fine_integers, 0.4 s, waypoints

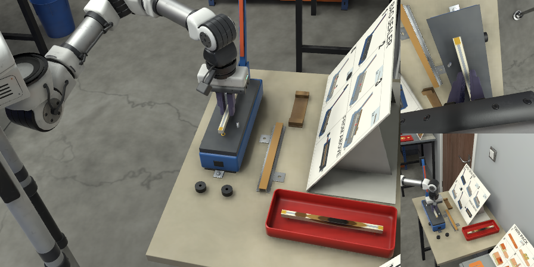R 646 -187 102, 0 0 -100, -70 72 0, 11. Base. Camera 224 -1037 941, 27 67 -69, 86 -48 -14
64578,-18672,10245,11814,-29109,-44,1096,0,0,0

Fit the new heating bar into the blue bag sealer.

64676,-18497,9845,11821,-29106,-15,0,-3,-23,2
